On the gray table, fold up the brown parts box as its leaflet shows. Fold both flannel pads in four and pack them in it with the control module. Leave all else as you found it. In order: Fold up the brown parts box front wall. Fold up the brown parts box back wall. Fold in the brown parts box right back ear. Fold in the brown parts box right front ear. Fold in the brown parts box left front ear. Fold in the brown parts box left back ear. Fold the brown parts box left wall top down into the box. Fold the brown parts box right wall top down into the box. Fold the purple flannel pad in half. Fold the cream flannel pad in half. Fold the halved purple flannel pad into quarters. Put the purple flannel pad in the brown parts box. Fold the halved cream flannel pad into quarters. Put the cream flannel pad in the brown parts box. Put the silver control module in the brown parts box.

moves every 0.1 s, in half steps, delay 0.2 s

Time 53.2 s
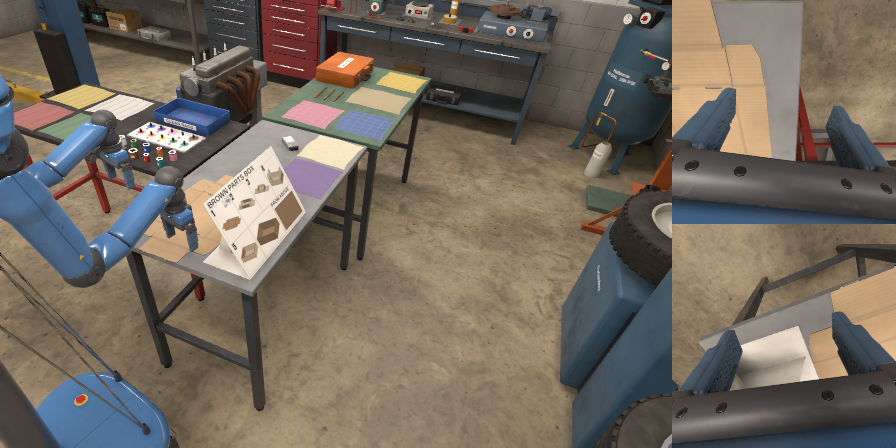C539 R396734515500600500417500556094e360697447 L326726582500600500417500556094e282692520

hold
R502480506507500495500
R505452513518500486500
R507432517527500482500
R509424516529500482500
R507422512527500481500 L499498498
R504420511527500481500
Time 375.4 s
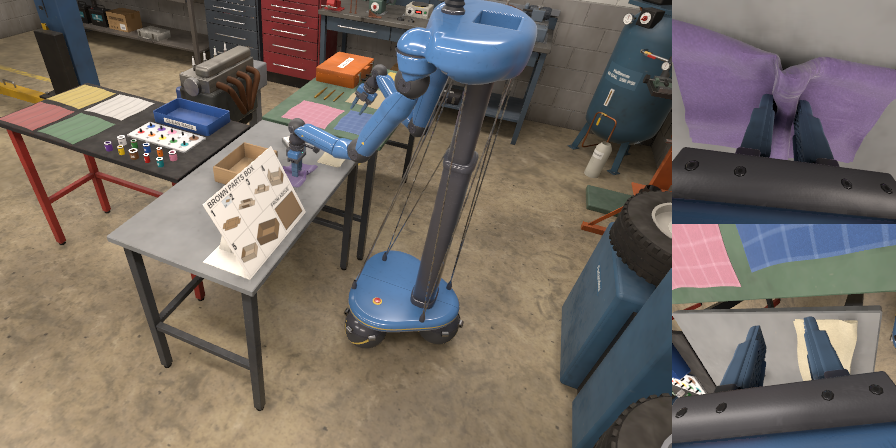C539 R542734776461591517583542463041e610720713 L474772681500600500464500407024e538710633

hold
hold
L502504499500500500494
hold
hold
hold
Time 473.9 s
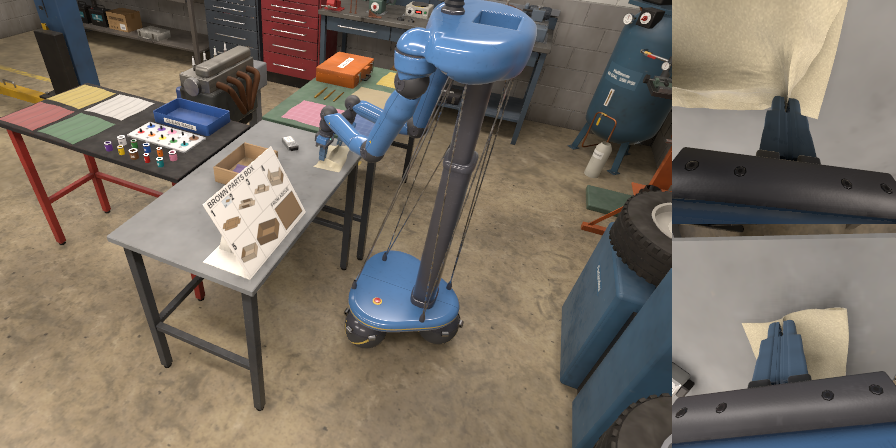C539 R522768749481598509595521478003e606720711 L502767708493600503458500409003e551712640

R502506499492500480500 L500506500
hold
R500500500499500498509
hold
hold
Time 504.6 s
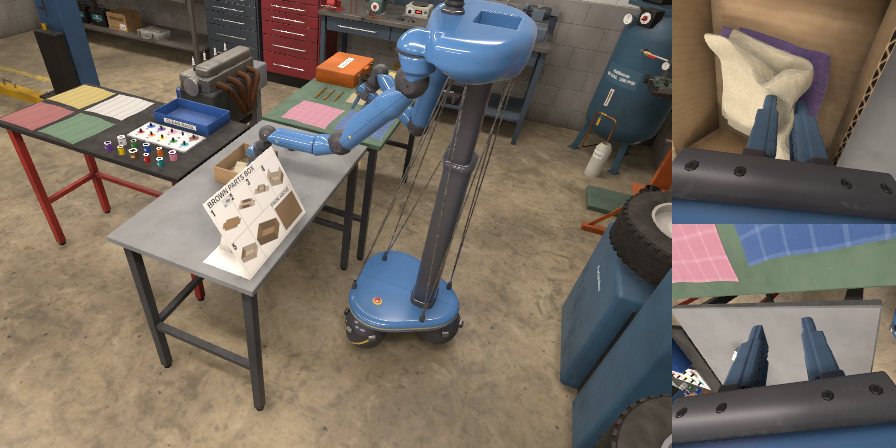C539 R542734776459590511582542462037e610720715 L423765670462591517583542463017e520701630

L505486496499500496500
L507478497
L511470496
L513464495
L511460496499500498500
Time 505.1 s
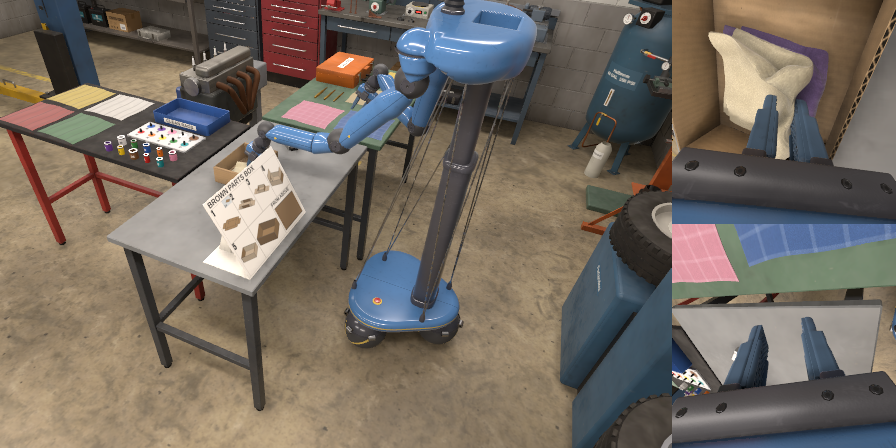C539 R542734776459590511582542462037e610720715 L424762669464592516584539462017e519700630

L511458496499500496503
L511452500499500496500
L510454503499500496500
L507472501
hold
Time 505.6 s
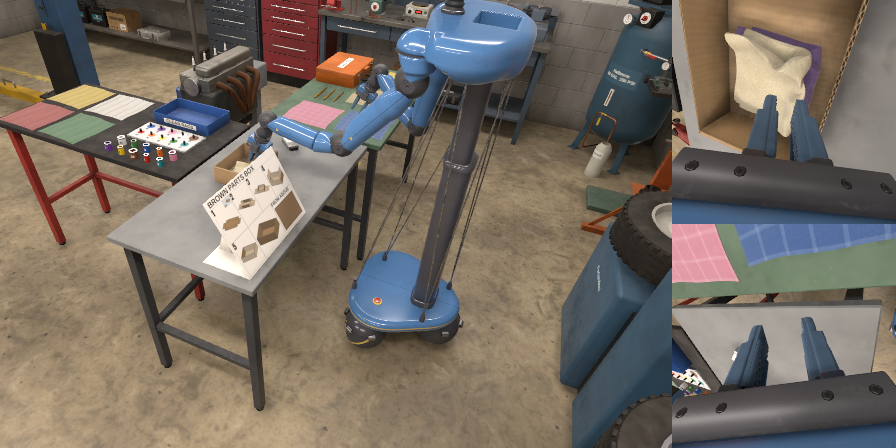C539 R542734776459590511582542462037e610720715 L428750668466593515585537462020e521702629

hold
hold
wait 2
L498496501494514502505
L498494501491528504510
L498494501489532504500
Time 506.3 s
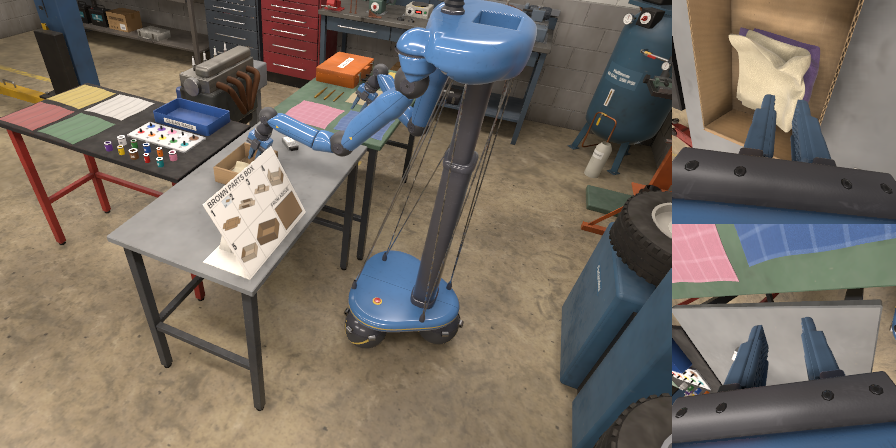C539 R542734776459590511582542462037e610720715 L428748669467593515585536462020e521702629

L497494499489530504510
L497494499489530504500
L497494499489532504505
L498494501489532504500
L498494501490532506504
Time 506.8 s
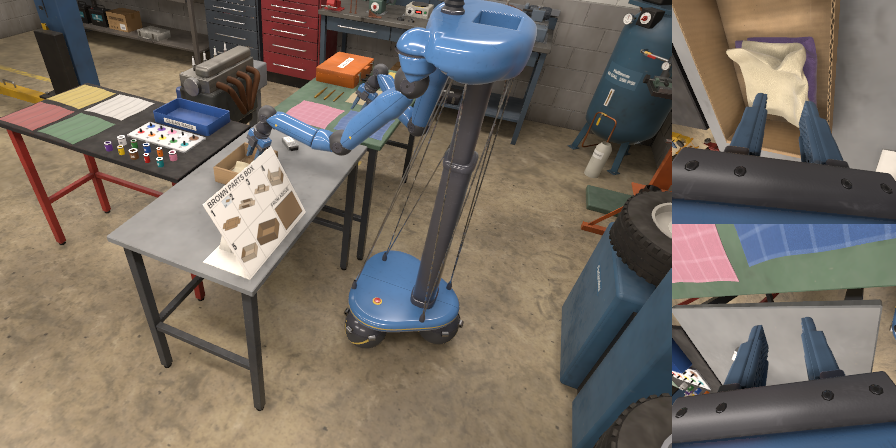C539 R542734776459590511582542462037e610720715 L428746669467593515571535439035e520701630

L497496499490532506500
L497500499489532504504
L496502500488534503500
L496504500487534505504
L497504499487532505500
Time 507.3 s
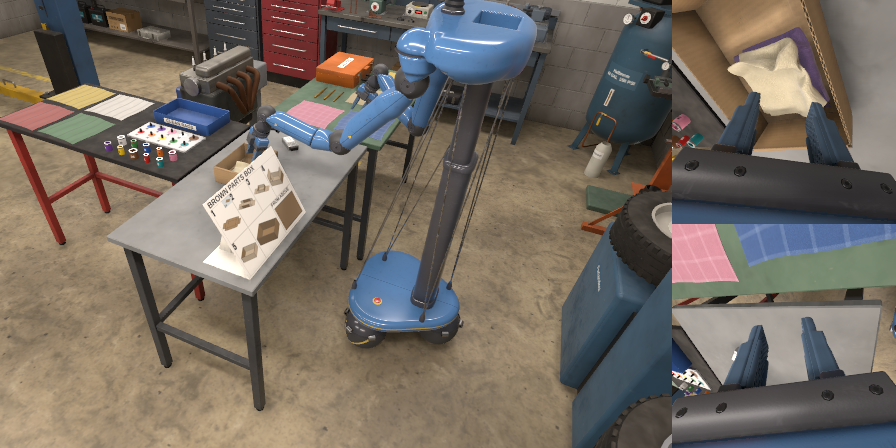C539 R542734776459590511582542462037e610720715 L427745669467593515544529415048e519700630

L498504501489532504504
L497502499489534504500
L497504499488534503504
L497502499488534503500
L496502500489534504500
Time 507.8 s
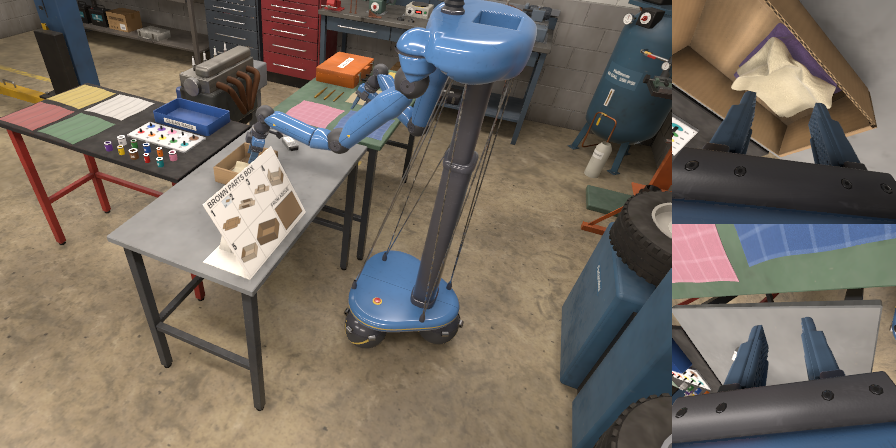C539 R542734776459590511582542462037e610720715 L426746669468594515513519403056e518699630

L496510500489530504500
L496516500491528504504
L496516501491528504500
L496518500490528502500
L496518501490528502500
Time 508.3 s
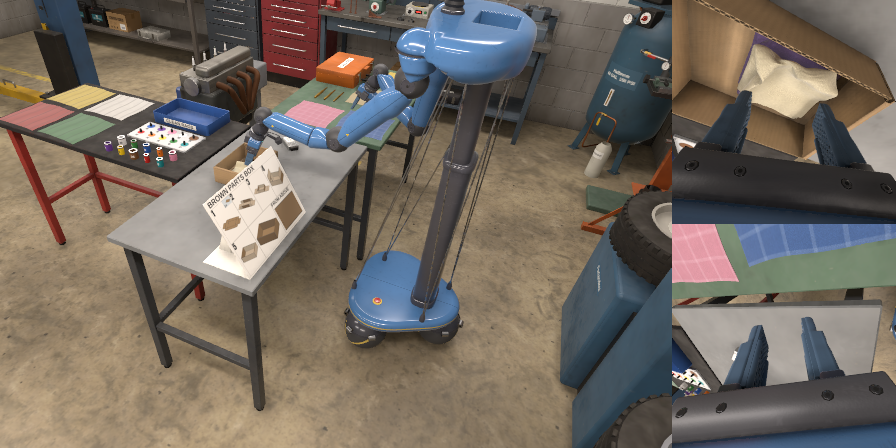C539 R542734776459590511582542462037e610720715 L425749668469594514482509402064e517698630

L496520500490526502500
L498532501494516500500
L498540501497504499500
L500528500499500498500
hold
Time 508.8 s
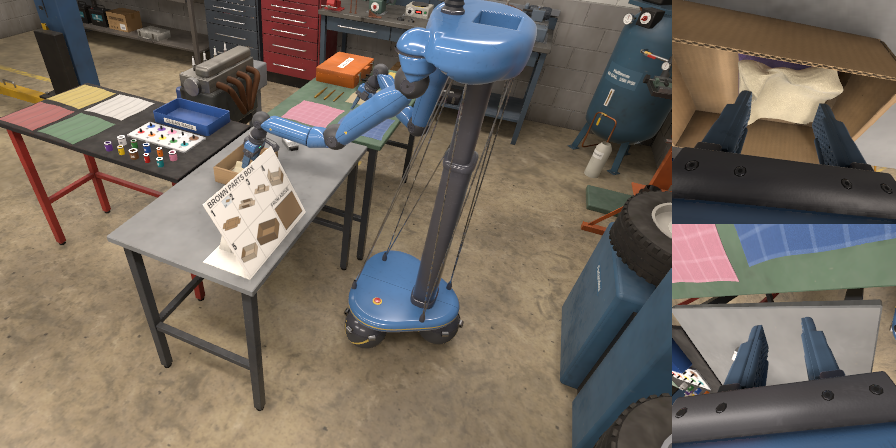C539 R542734776459590511582542462037e610720715 L423755669471595513459500409064e514696631

hold
hold
L502500499
L500504500
L500508500
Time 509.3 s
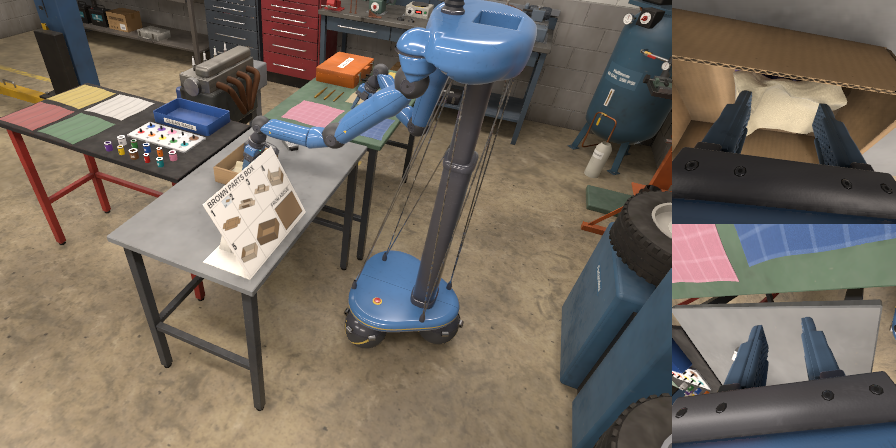C539 R542734776459590511582542462037e610720715 L423759669472595513459500409064e514695631

L500510500
L500512500
L500510500
L500510500
L500510500
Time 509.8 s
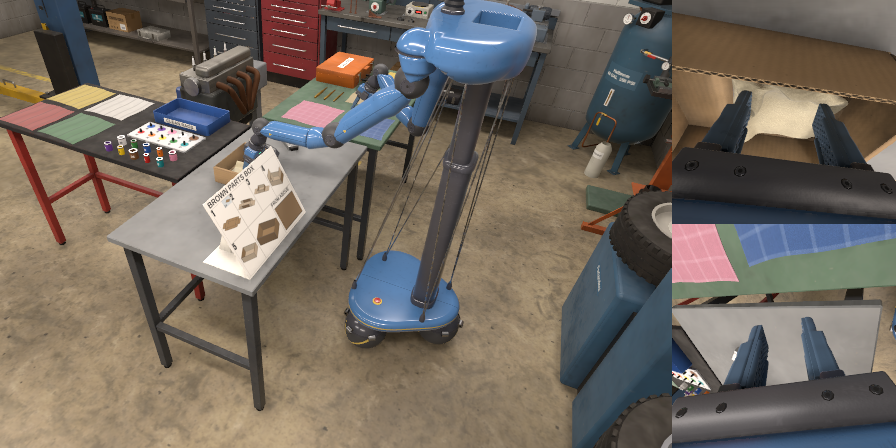C539 R542734776459590511582542462037e610720715 L423762669472595513459500409064e513695632

L500510500
L502512499
L500510500
L500510500
hold
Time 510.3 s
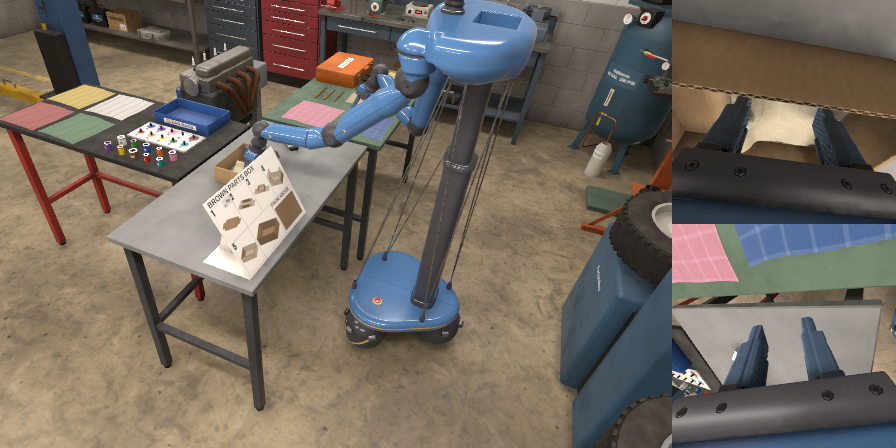C539 R542734776459590511582542462037e610720715 L423765669472595513459500409064e513694632

hold
L500500500
hold
hold
L502480499
L504460499
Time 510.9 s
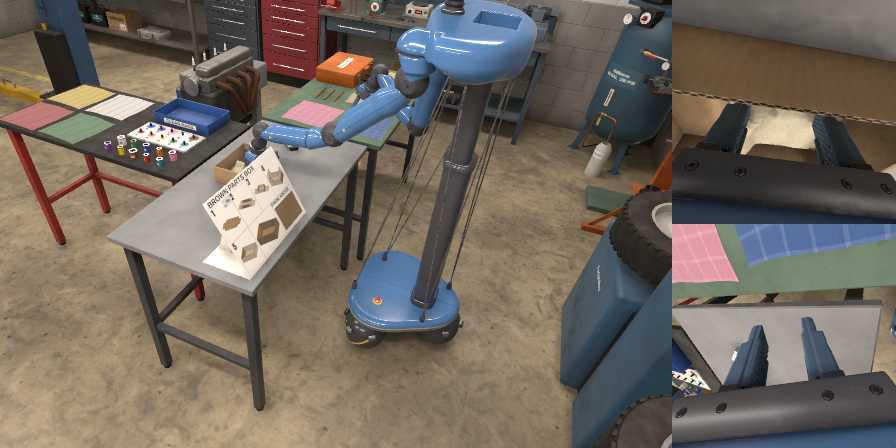C539 R542734776459590511582542462037e610720715 L423766669472595513459500409064e512694632

L506452498
L506454498501500502500
L506456500
L507456501501500502504
L512456513501504502500
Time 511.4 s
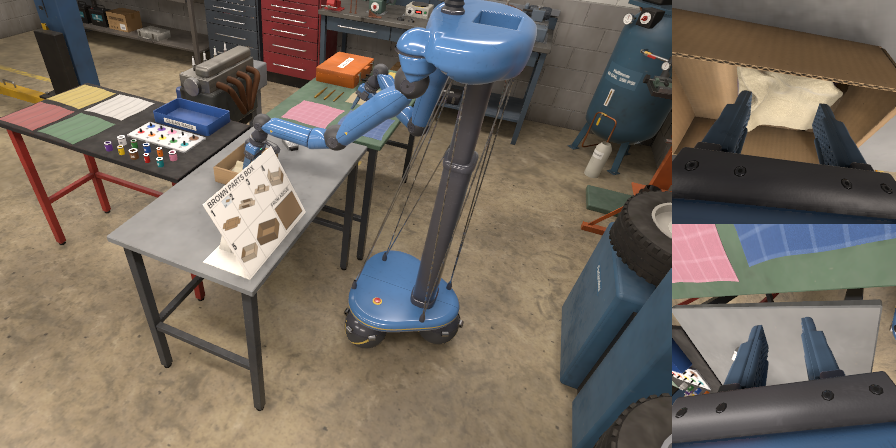C539 R542734776459590511582542462037e610720715 L425755668471595513459500409064e515697631

L519458525501508502506
L519458531501510502500
L520460535501510502500
L528472547501514502500
L534484562501518502503
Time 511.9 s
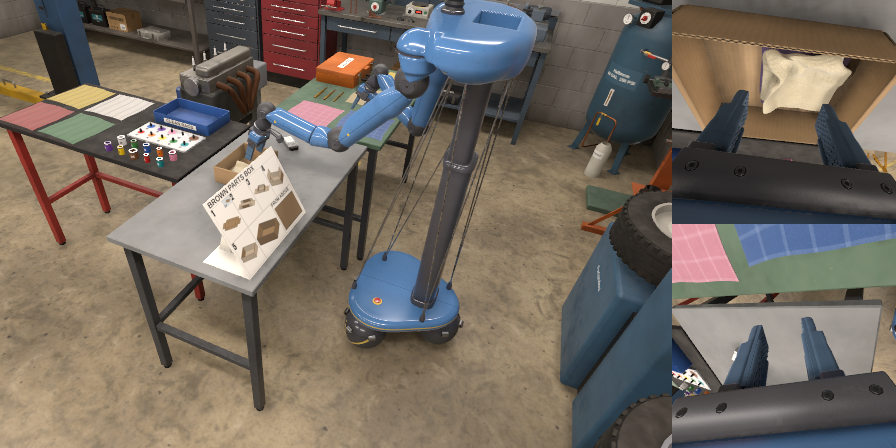C539 R542734776459590511582542462037e610720715 L428744673470594515455500411070e518699632

L537488569503518501500
L537488571503518501500
L537490569501520502500
L537488569501520502503
L537488569503518501500
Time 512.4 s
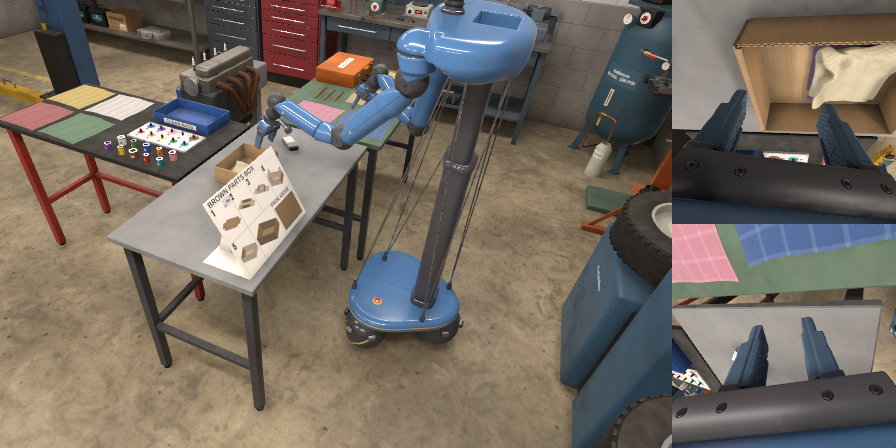C539 R542734776459590511582542462037e610720715 L438739691471593522440500420073e522699638

L537488569503518501500
L534492568501520502500
L532496565500518500500
L534498562500518500500
L534496562502518499503
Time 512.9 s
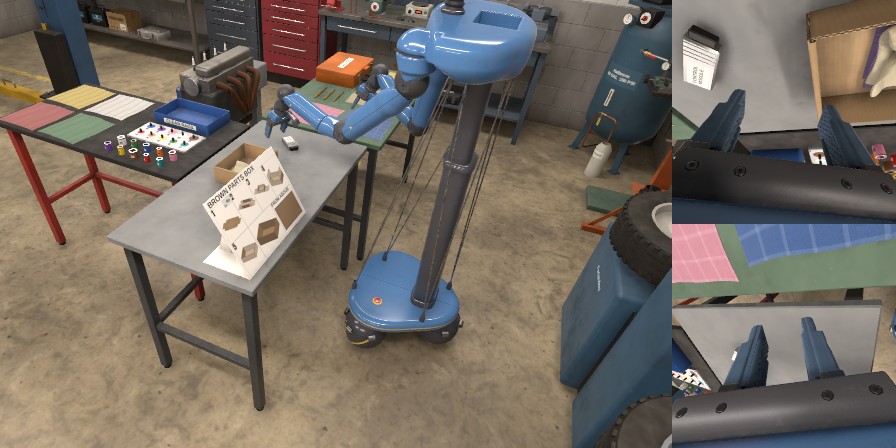C539 R542734776459590511582542462037e610720715 L448736711475593527426500432076e524697645

L534496562502518499500
L534496562500518500500
L534496562500518500500
L534498564500518500500
L534498568500520500500
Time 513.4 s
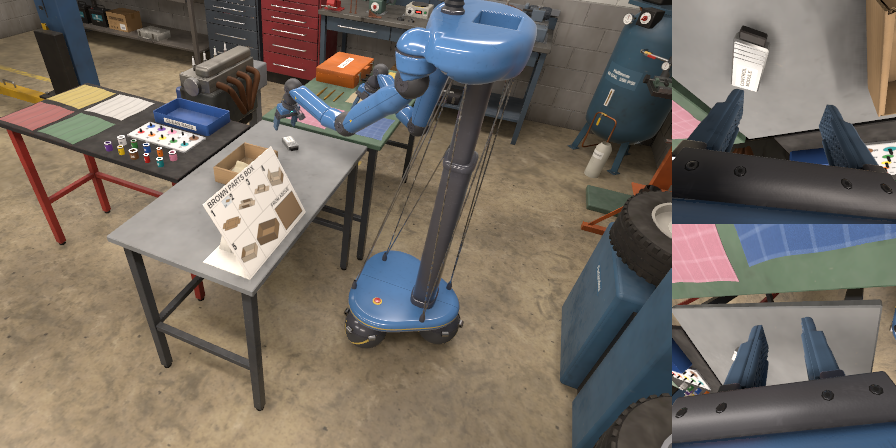C539 R542734776459590511582542462037e610720715 L456736726479593531417500445079e525693653

L532500569500520500500
L520500544
L507500512502504499500
hold
L499498496
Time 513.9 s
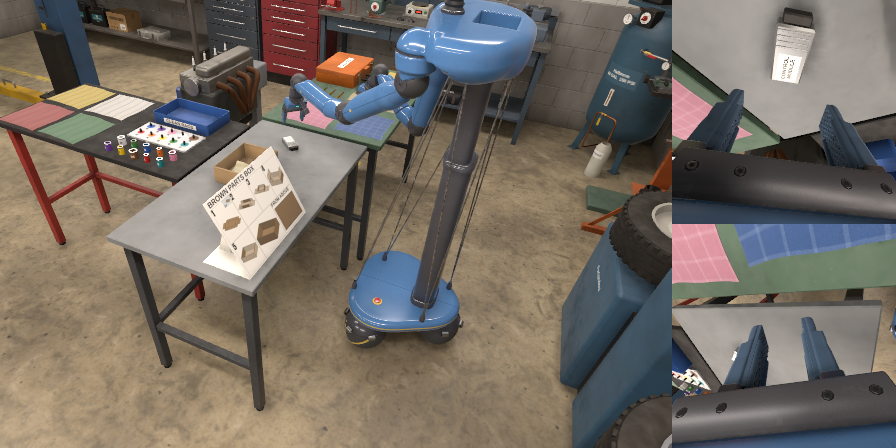C539 R542734776459590511582542462037e610720715 L465736743485593534409500459079e526685663

hold
hold
R501504502 L500504500
R500516500e500516500 L500516500e502516499
R502532499e500534500 L502532499e502534499
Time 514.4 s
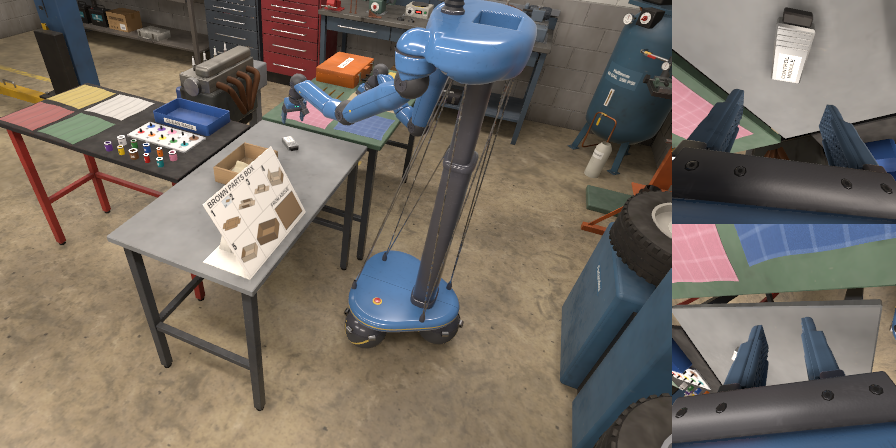C539 R542734776459590511582542462037e610720715 L464736743485593534409501459079e525685662

R499544498e501542497 L502546499e503544501
R500548500e503542497 L498548501e501542502
R500548500e503542497 L498546501e500542500
R500544500e502542499 L500542500e500542500
R500540500e500540500 L502540499e502542499
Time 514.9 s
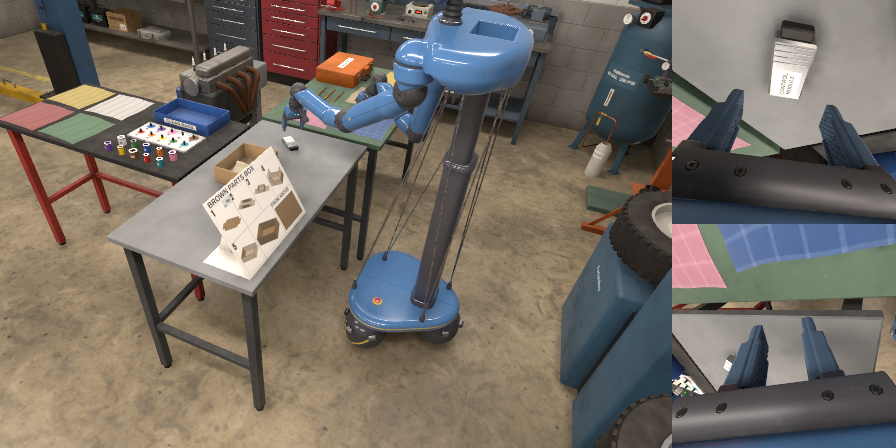C539 R542745776459590511582542462037e610729714 L464747743485593534409501459079e526694662

R502534499e498540501 L502536499e500540500
R502522499e496538506 L500524500e501538502
R500508500
hold
hold
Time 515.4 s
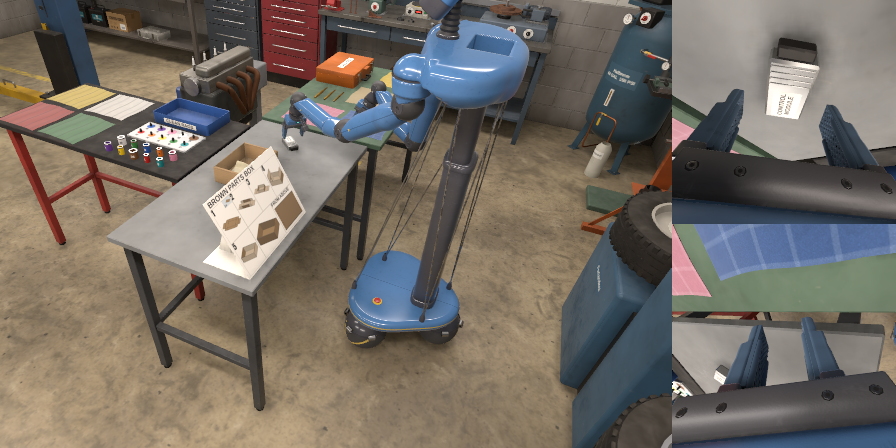C539 R542754776459590511582542462037e610740714 L465756743485593534409501459079e526705662

hold
hold
L496520506498498501500
L492540512499496503496
L491544516
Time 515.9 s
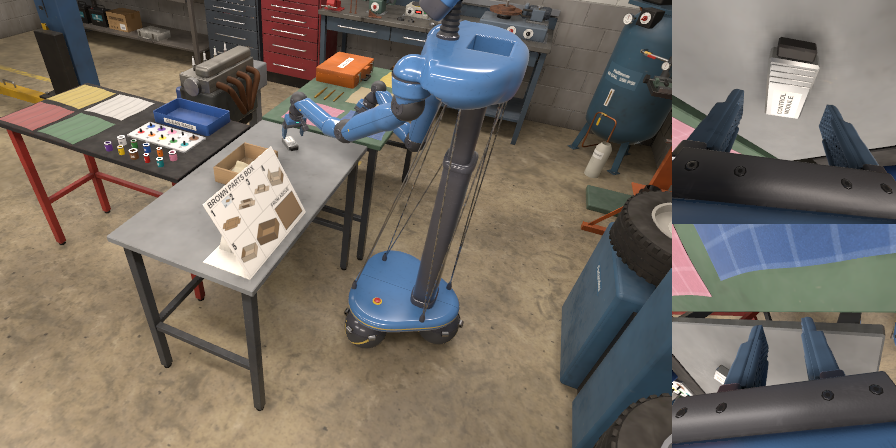C539 R542754776459590511582542462037e610740715 L465756743485593534409501459079e526705662

L493542514500500500492
L496536510500500500500
L497528508500500500487
L498514505
L501506502
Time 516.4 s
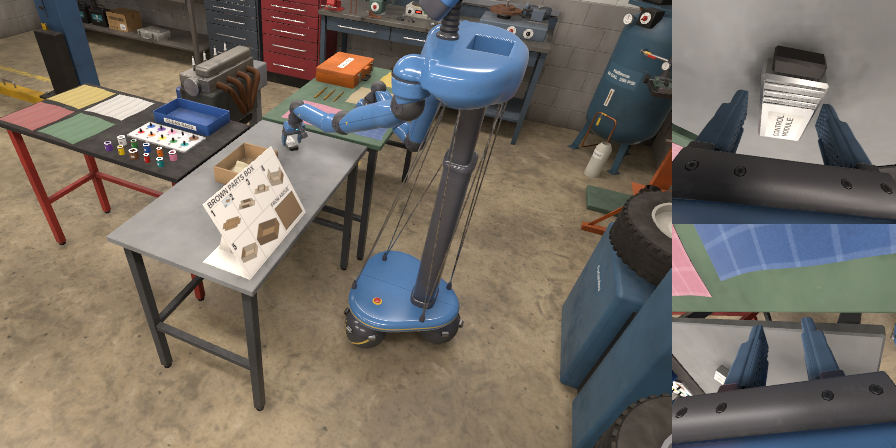C539 R542754776459590511582542462037e610740715 L463768747484593533409499458066e523698667

hold
hold
L499500498500500500460
L499500498500500500460
L500500500500500500460
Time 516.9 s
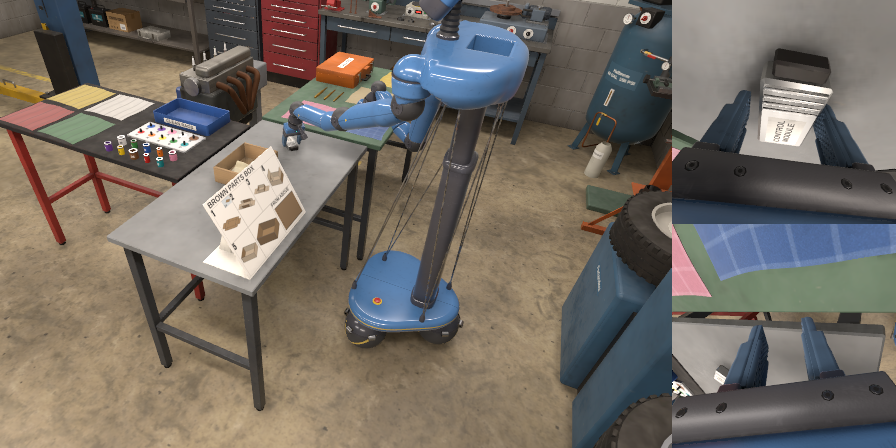C539 R542754776459590511582542462037e610740715 L462769747484593533409499458060e522695668

L500500500500500500490
L500500500500500500490
L500500500500500500490
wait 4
L502490499
L501476497
L500456494500498500500
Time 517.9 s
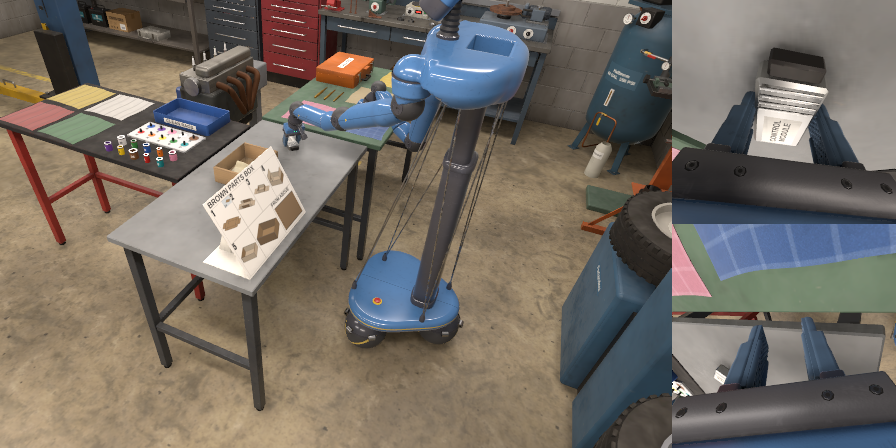C539 R542754776459590511582542462037e610740715 L462769747484593533409499458055e522695668

L499440487500494500500
L494438479500492500500
L487442473500490500500
L482444471500488500500
L479448470500488500500
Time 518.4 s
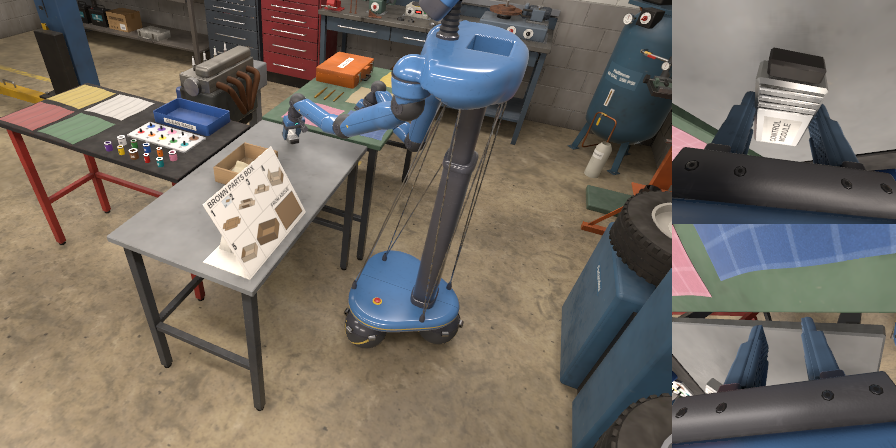C539 R542754776459590511582542462037e610740715 L462759745483593533411499455055e524702664

L472462464500484500500
L467476455500480500500
L463482450500478500500
L463482450501478502500
L463482450500478500500
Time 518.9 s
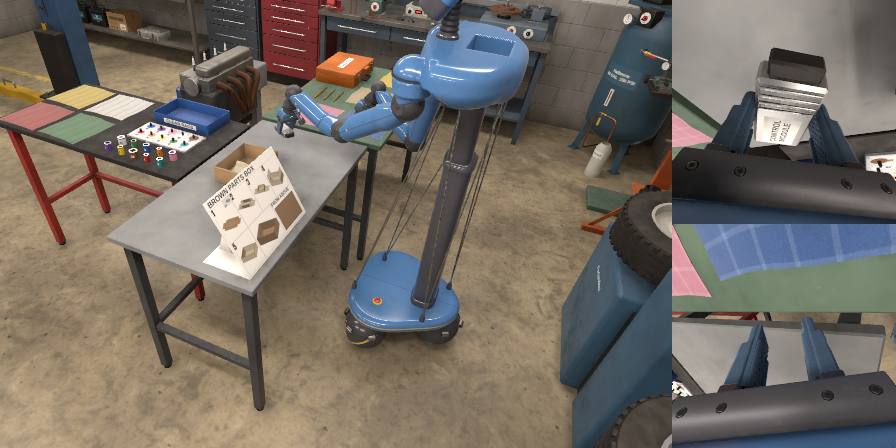C539 R542754776459590511582542462037e610740715 L455746734478593530419500442055e522705660

L464484452500478500500
L462488453500478500500
L464496454500480500500
L465498456500482500500
L464498454500482500500
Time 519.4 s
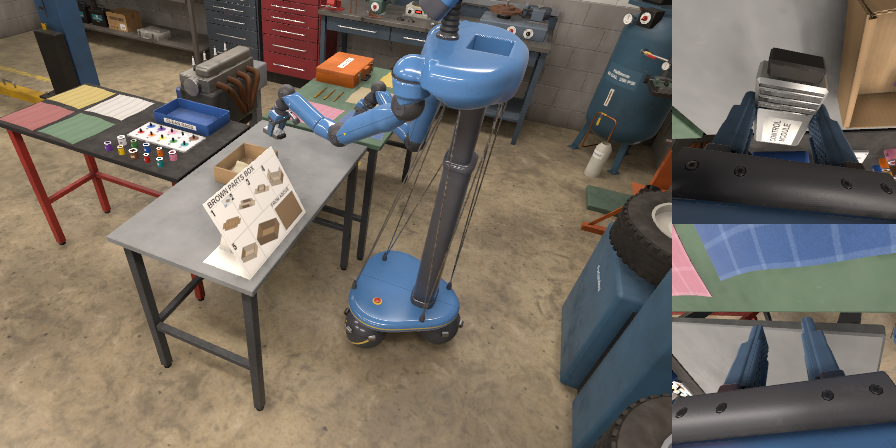C539 R542754776459590511582542462037e610740715 L444742721472593525433500426055e519706655

L464498454501482502500
L464498454501482502500
L465498456500482500500
L465500456498484501500
L472508462498486501500
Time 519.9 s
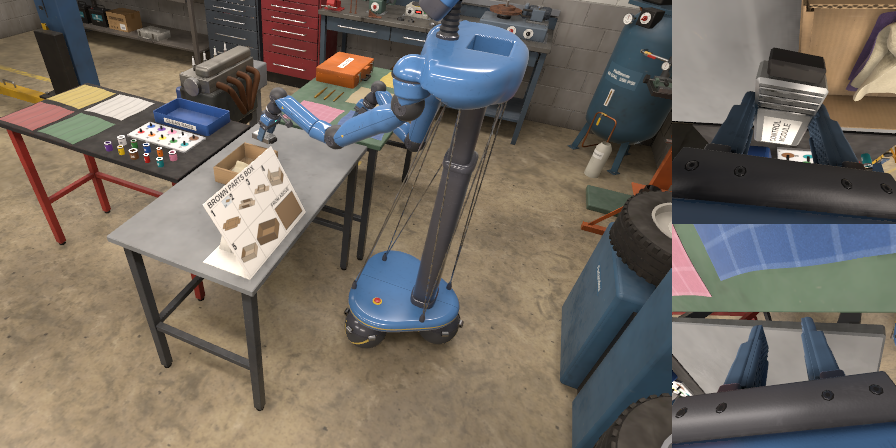C539 R542754776459590511582542462037e610740715 L434742708468593520447500415055e515706650

L478514468500490500500
L482518471500492500500
L482516473500492500500
L489508483501494502500
hold
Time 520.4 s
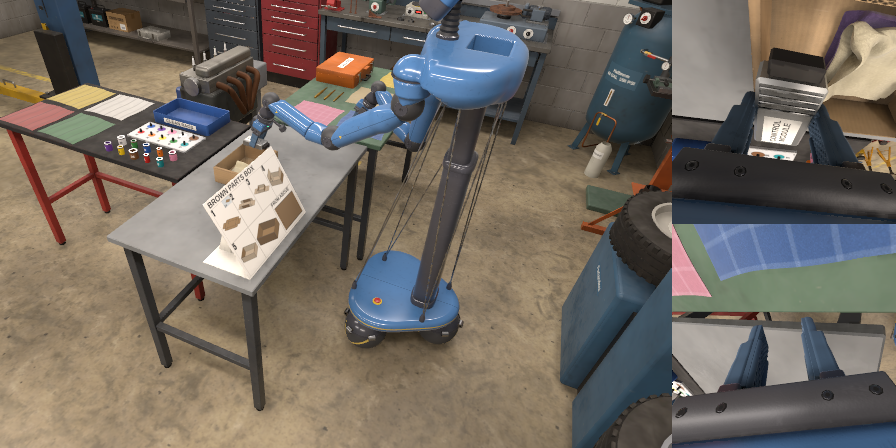C539 R542754776459590511582542462037e610740715 L426745698466593515457499410055e512706647

L502498499500500500500
hold
L500500500
L501516497
L503530492
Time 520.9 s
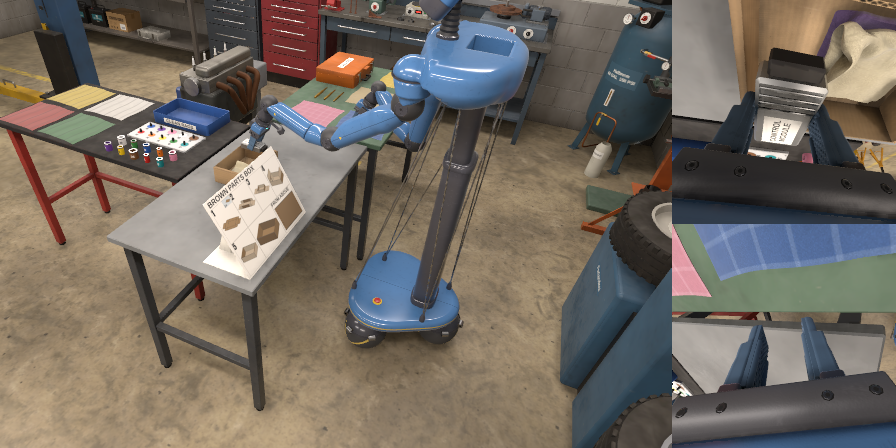C539 R542754776459590511582542462037e610740715 L425746696465593515460499408055e512706646

L505540491
L504542494
L503542497
L502540499
L500538500
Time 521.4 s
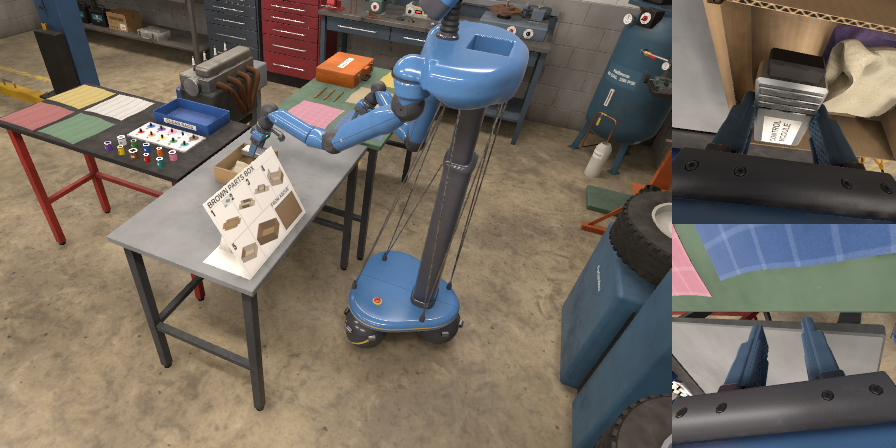C539 R542754776459590511582542462037e610740715 L426755695466593515460499409055e513709644

L500532500
L502522499
L502514499
hold
hold
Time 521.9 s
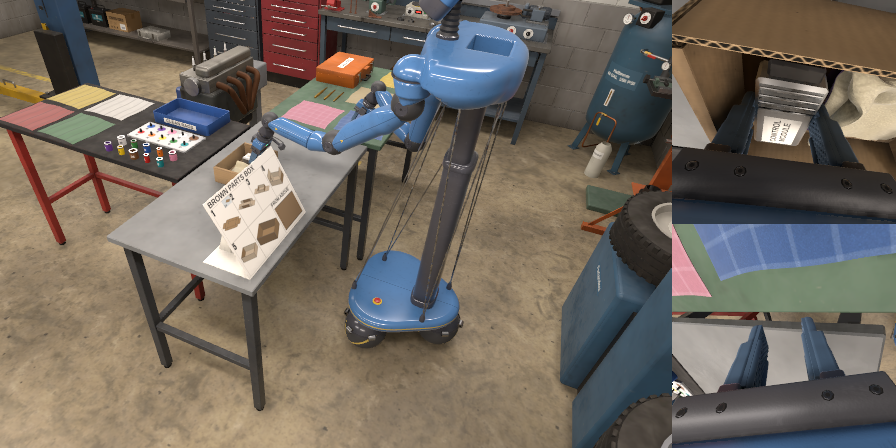C539 R542754776459590511582542462037e610740715 L425765695466593515460499409055e514709644

hold
hold
L500500500
L500504500
L502506499
L502506499
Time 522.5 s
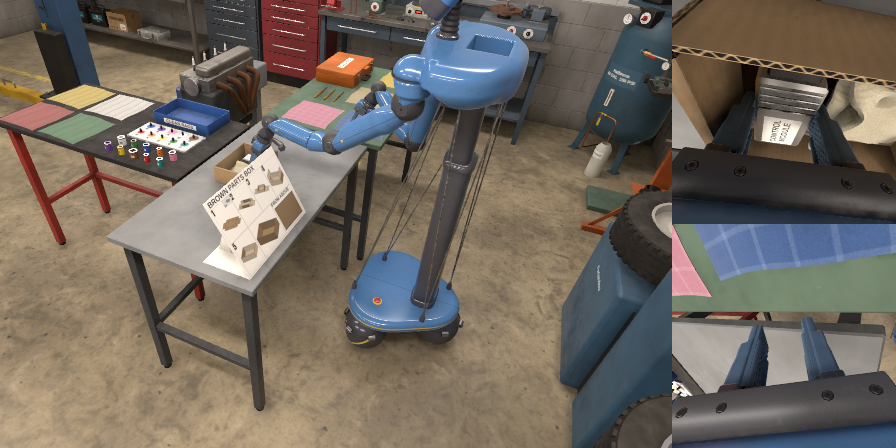C539 R542754776459590511582542462037e610740715 L426766695466593515460499409055e514709644

L500506500
L500504500
hold
L502502499
hold
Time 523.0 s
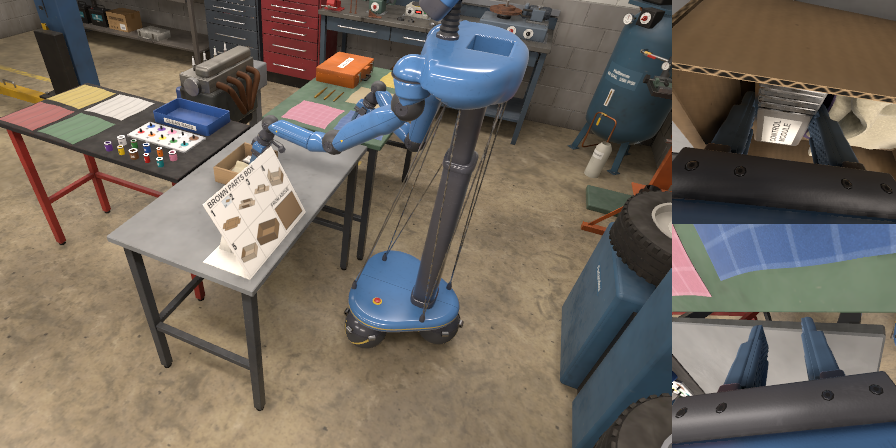C539 R542754776459590511582542462037e610740715 L426768695466593515460499409055e514709644

L502502499
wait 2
L500502500500500500510
L499500498500500500508
hold
L499498498
hold
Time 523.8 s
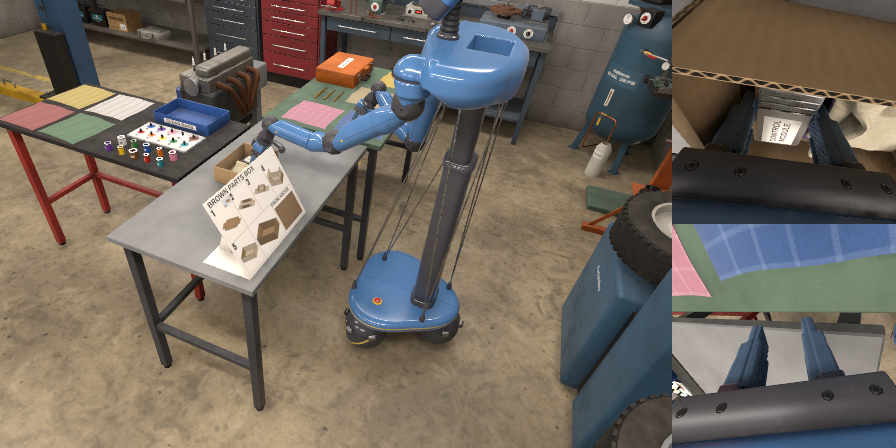C539 R542754776459590511582542462037e610740715 L426768695466593515460499409055e514709644

L499496498
hold
hold
hold
R500496500 L500496500
R500484500e500484500 L500484500e500484500
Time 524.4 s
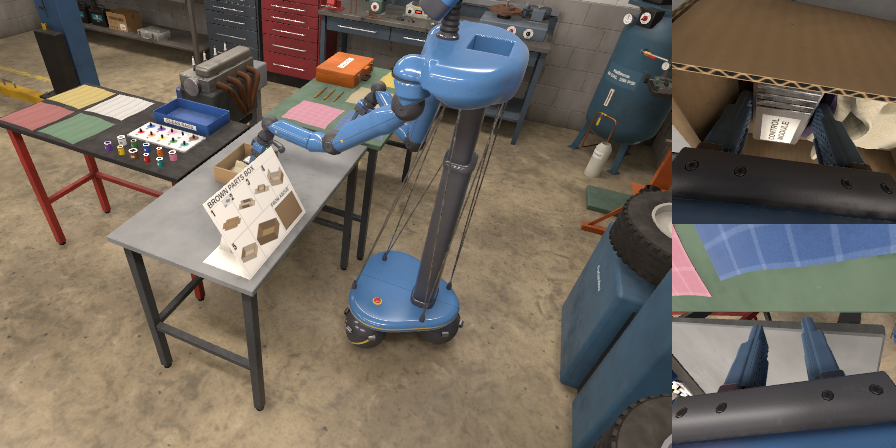C539 R542754776459590511582542462037e610740715 L425768694466593515460499409063e514709644

R500468500e502466499 L500468500e500466500
R502454499e500458500 L500454500e500458500
R501448497e497458503 L502446499e502460499
R500450500e497458503 L502448499e502460499
R500456500e500458500 L502458499e500460500
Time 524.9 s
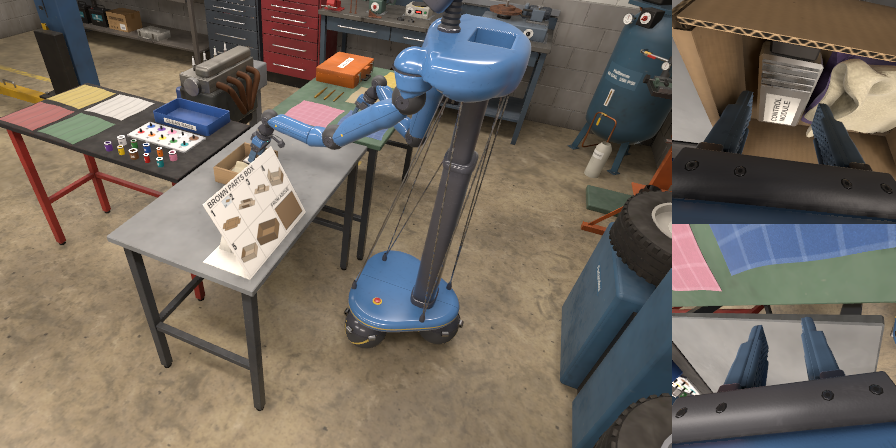C539 R542746776459590511582542462037e609734715 L425760694466593515460499409063e514703644

R500458500e500458500 L500460500e500458500
R500460500e502460499 L500460500e500458500
R502464499e503460497 L500462500e500460500
R502474499e506462493 L502474499e500460500
L500488500
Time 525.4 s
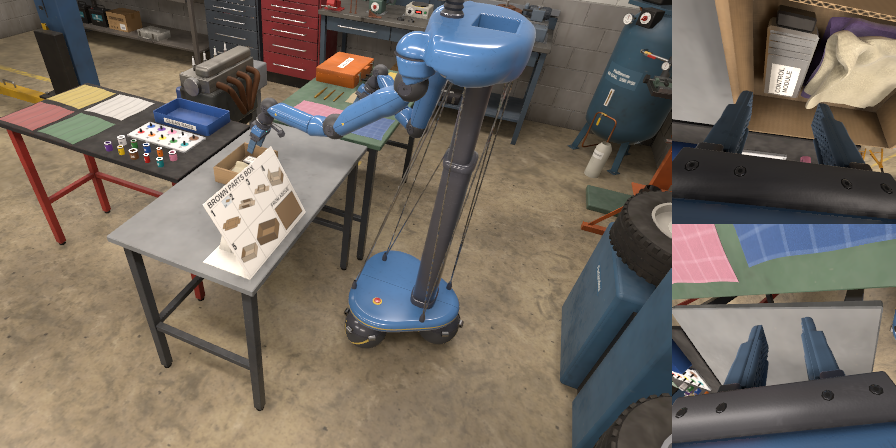C539 R542734776459590511582542462037e609723716 L425748694466593515460499409063e514692644

L500498500
hold
hold
hold
L515484494501500502506
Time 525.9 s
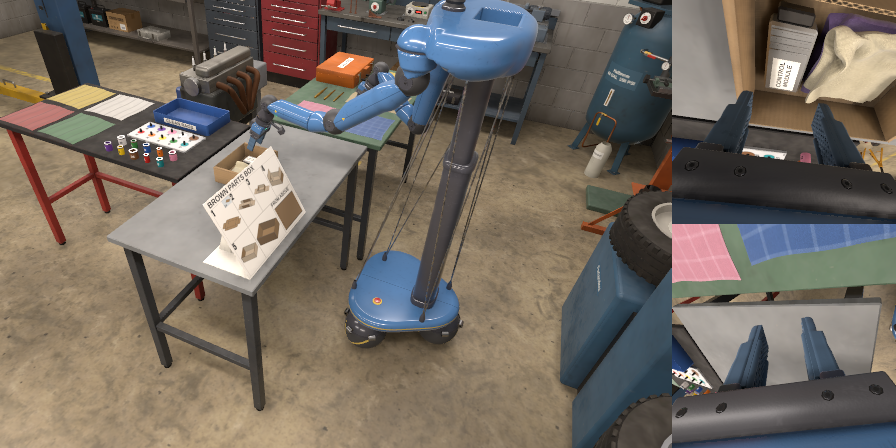C539 R542732776459590511582542462037e610718715 L425746694466593515460499409063e514687644

L529468486501500504512
L535464484504500505500
L535466484504500505516
L544476480501500504500
L553484477501500504504
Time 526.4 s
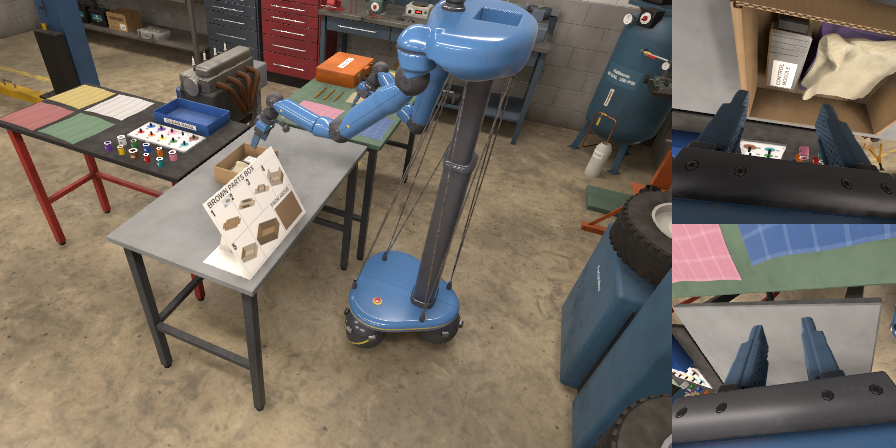C539 R542732776459590511582542462037e610718715 L431739692463591517460500408077e520694641

L556486473
L556486473501500504504
L557486475
L557486475501500504503
L554486474501500504500
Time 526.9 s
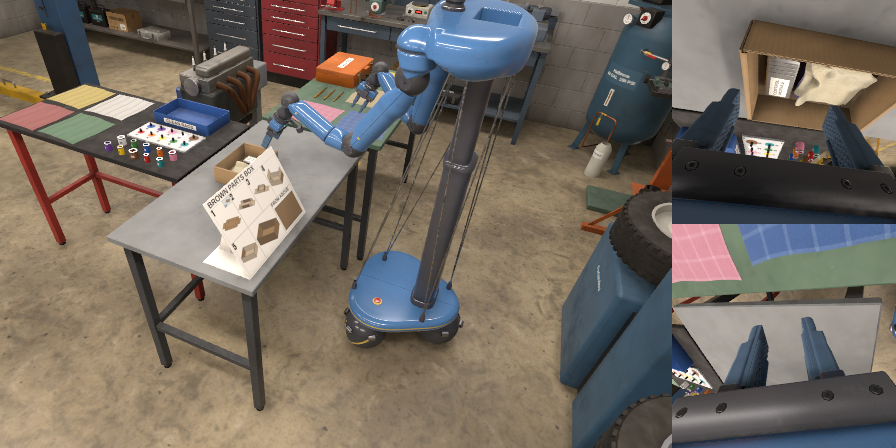C539 R542732776459590511582542462037e610718715 L444735685460590518460500409087e532705634

L550488475501500504500
L531492485
hold
L500500500
hold
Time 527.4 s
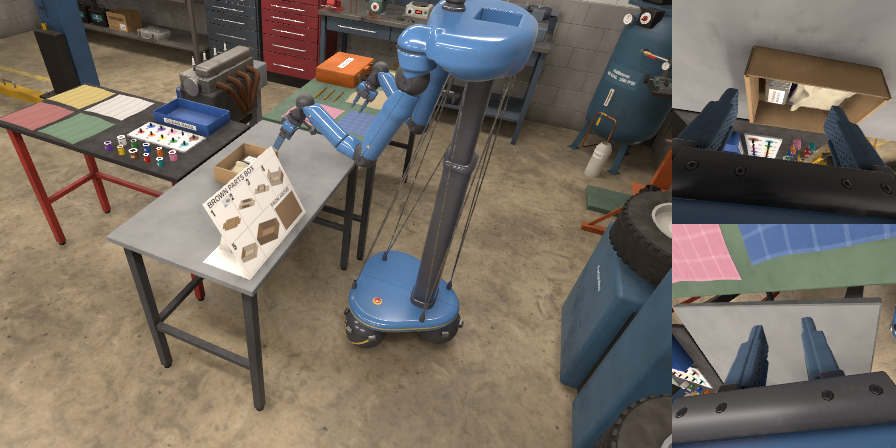C539 R542732776459590511582542462037e610718715 L458731679457588519460500409090e544712627

hold
hold
hold
hold
hold
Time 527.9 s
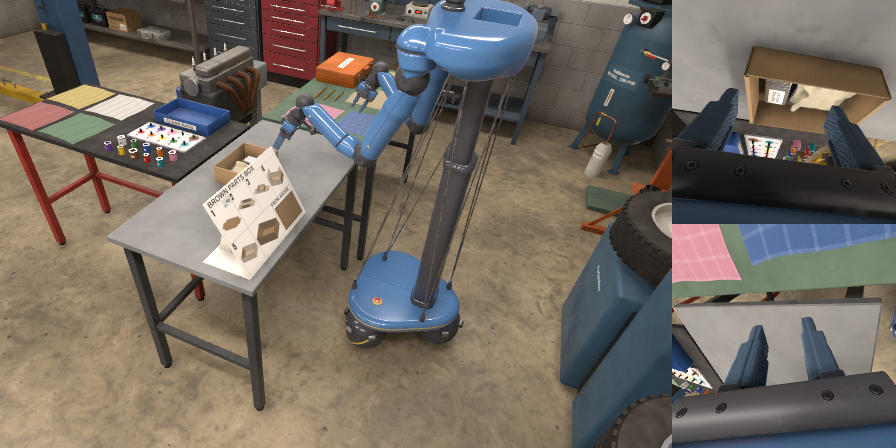C539 R542732776459590511582542462037e610718715 L458732679457588519460500409090e544712627

hold
hold
hold
hold
hold
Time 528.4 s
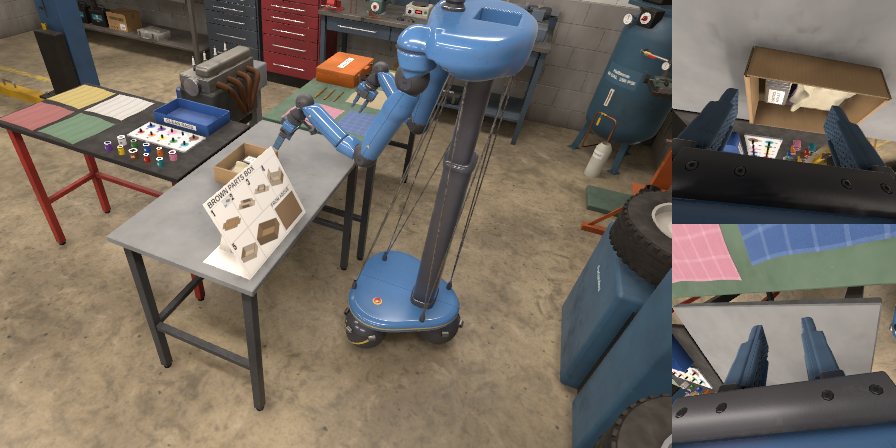C539 R542732776459590511582542462037e610718715 L458732679457588519460500409090e544712627

hold
hold
hold
hold
hold
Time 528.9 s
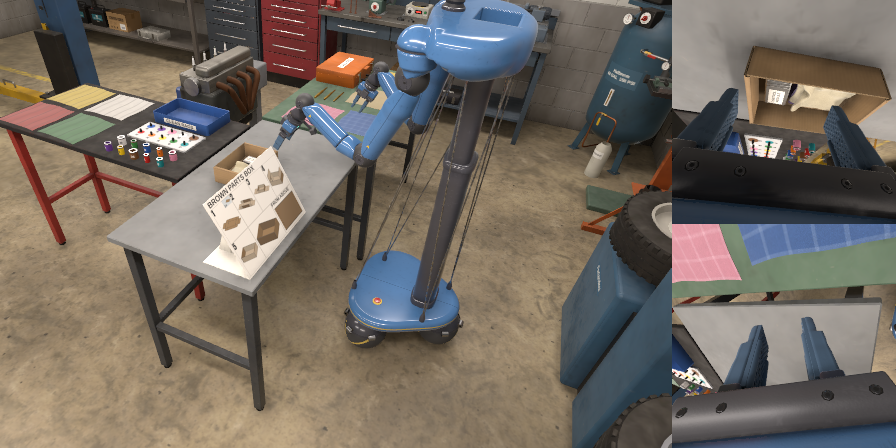C539 R542732776459590511582542462037e610718715 L458732679457588519460500409090e544712627

done
